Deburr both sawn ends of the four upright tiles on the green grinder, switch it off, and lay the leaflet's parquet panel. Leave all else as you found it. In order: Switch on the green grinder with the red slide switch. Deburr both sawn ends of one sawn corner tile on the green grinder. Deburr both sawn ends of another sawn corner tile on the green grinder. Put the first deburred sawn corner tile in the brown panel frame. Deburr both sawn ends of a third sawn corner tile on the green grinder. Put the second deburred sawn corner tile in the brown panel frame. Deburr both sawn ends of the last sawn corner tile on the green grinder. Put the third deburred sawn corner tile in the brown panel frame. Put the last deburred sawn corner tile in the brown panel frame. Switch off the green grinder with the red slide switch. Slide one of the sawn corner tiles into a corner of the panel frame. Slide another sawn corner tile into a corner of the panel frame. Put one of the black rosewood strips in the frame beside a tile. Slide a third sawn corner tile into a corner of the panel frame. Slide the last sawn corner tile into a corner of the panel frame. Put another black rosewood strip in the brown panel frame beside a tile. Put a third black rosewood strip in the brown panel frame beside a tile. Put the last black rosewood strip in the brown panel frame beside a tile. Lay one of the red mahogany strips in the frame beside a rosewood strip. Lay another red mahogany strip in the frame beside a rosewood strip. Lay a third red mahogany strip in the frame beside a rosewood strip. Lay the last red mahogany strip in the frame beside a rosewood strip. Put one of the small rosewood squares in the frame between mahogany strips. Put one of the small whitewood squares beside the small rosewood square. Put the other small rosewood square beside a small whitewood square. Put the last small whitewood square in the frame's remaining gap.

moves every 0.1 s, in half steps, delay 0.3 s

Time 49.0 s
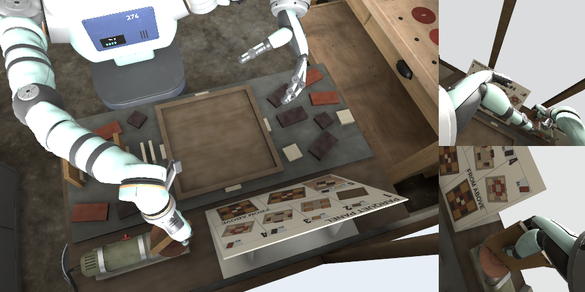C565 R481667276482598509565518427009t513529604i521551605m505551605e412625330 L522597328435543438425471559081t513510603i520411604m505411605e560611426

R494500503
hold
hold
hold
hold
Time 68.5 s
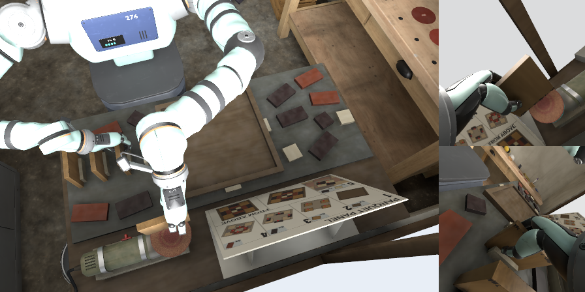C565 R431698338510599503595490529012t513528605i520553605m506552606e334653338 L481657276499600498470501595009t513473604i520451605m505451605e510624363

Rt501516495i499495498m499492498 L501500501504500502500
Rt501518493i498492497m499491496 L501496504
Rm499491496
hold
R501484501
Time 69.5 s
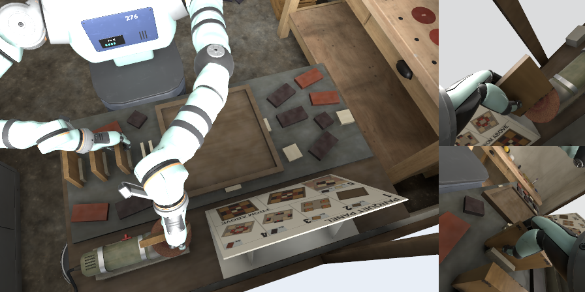C565 R432695338510599503595490529009t513530604i519552605m505551605e334652338 L481664273497599513471487595009t513473604i520451605m505451605e501626361

R501478501
hold
hold
hold
hold
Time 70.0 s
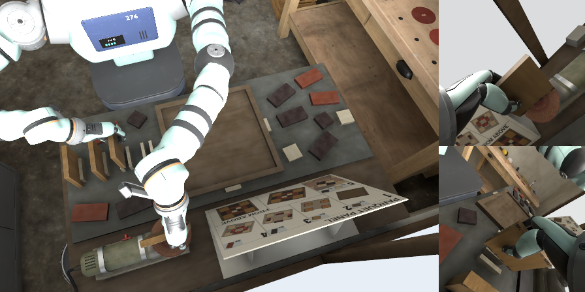C565 R431683338510599503595490529009t513530604i519552605m505551605e334644337 L481664273497599513471487595009t513473604i520451605m505451605e501626361

hold
R504498504 L504496507
L505496509
R503496503
hold
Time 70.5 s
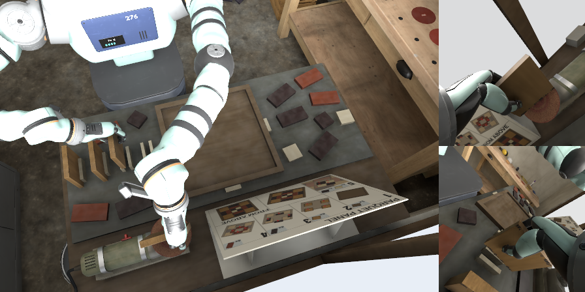C565 R431683338510599503595490529009t513530604i519552605m505551605e334644337 L481664273497599513471487595009t513473604i520451605m505451605e501626361

hold
hold
hold
hold
hold
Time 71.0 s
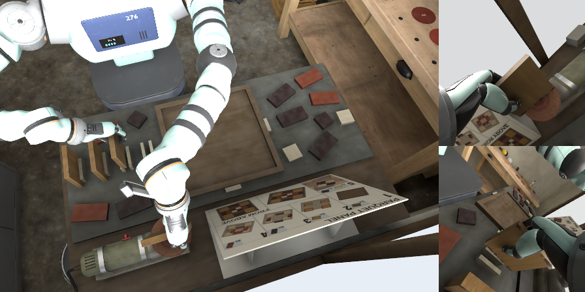C565 R432683338510599503595490529009t513530604i519552605m505551605e334645337 L482664274497599513471487595009t513473604i520451605m505451605e502626361

L501498504500500503500
L501502504501498510500
L501504504501498513500
L503504503500500508500
L501502504
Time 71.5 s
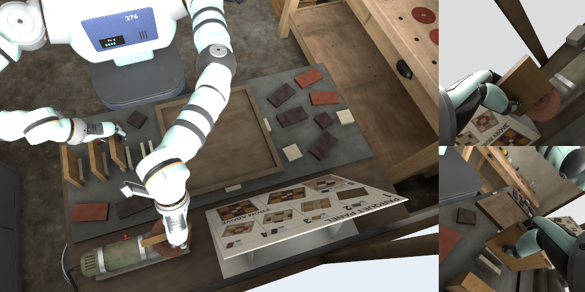C565 R432683338510599503595490529009t513530604i519552605m505551605e334645337 L481664274495599513471486595009t513473604i520451605m505451605e502627361

L501502507
Rt501516494 L501502507
hold
L500500506
L500502506
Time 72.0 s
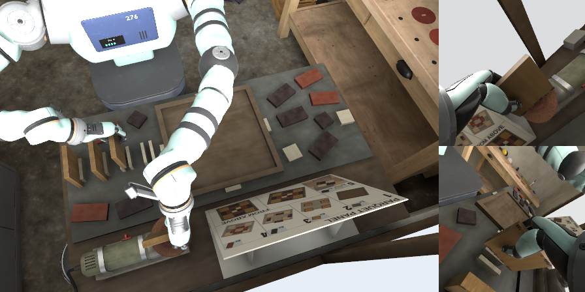C565 R432683338510599503595490529009t513530604i519552605m505551605e334645337 L481666274490599513471485595009t513473604i520451605m505451605e504628361

hold
L503500506
L503500506
L500500506
L500500506
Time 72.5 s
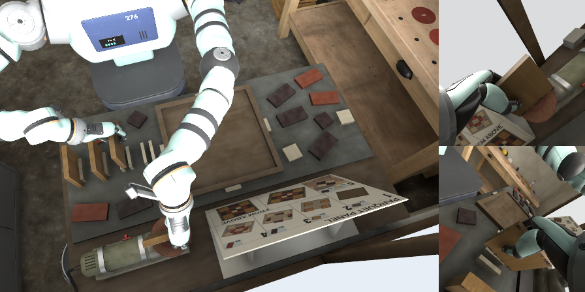C565 R432683338510599503595490529009t513530604i519552605m505551605e334645337 L481667274490599513471485595009t513473604i520451605m505451605e504629361

L501502504
L503502506t500485495i499508497
hold
hold
hold
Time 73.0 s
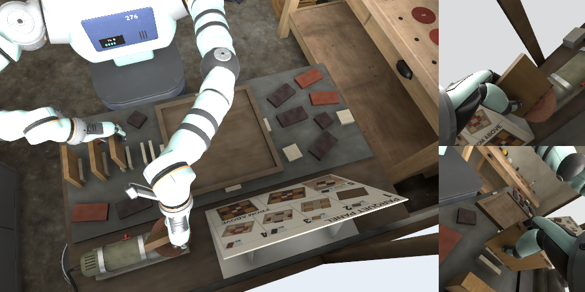C565 R432683339510599503595490529009t513530604i519552605m505551605e334645337 L481668274490599513471485595009t515473604i520450605m505452605e504629361

L503498503
L501496504497500500500
L500492506486500496500t497485495m499505498
L501488510474500491500
Rt500516494i499492497 L499486514465500488500
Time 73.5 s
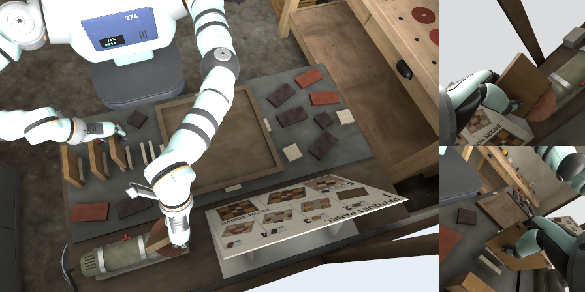C565 R432683338510599503595490529009t513530604i519552605m505551605e334645336 L481668274490599513471485595009t515473604i521450605m505452605e505629361

L498484515461500486500
L498488515461500486500
L496490514464500487500t503485495i499506498m500507497
L497492511471500488500
L498494510481500493500
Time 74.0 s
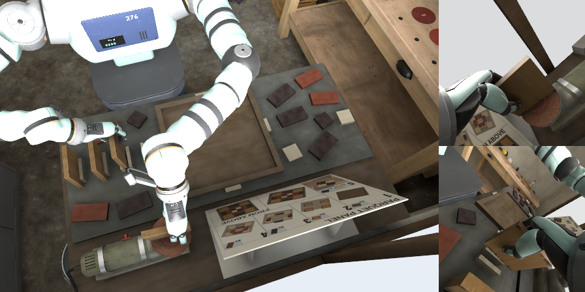C565 R432683338510599503595490529009t512530604i519551605m505551605e334645337 L481666275499599488471511595009t511473604i520452605m504451606e517630365

L500496506490500498500
L501496504
hold
hold
hold
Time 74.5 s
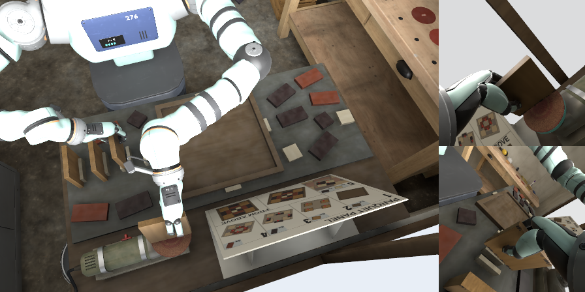C565 R432683338510599503595490529009t512530604i519551605m505551605e334645337 L480664276507593465472535589009t511473604i521452605m505451606e523631367

hold
L501496501
hold
L501496501
hold
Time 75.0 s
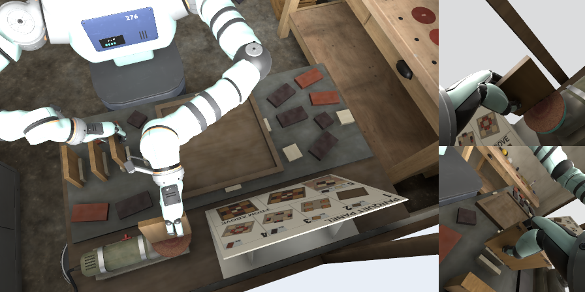C565 R432683338510599503595490529009t512530604i519551605m505551605e334645337 L480664276507594465472535589009t511473604i521452605m505451606e523631367

Lt504485496i498507498m500508497
hold
hold
hold
hold
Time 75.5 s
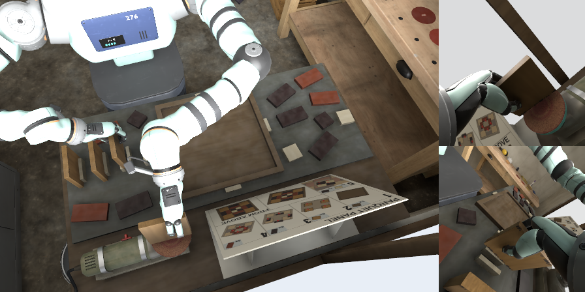C565 R432683338510599503595490529009t512530604i519551605m505551605e334645337 L480664276507594465472535589009t512473604i521452605m505451606e523631367

L501498504499500499500
L500502503497500497500
L498504504
L498502504499498499500
L500498506499498499500
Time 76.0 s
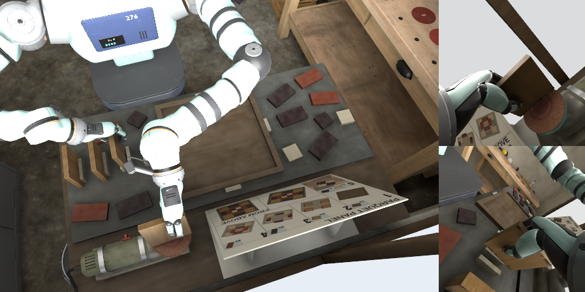C565 R432683338510599503595490529009t512530604i519551605m505551605e334645337 L480665276507593465473536589009t513473605i520451606m505452606e523631367

L500498506499500499500
L500498503t502484495i498508497
L501498501
hold
L503498503
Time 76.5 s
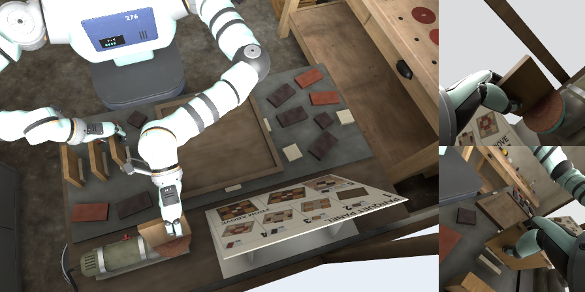C565 R432683338510599503595490529009t512530604i519551605m505551605e334645337 L480666276509593464473537589009t513473605i520451606m505452606e522632367

hold
L500498503
L500498503
hold
L503498503
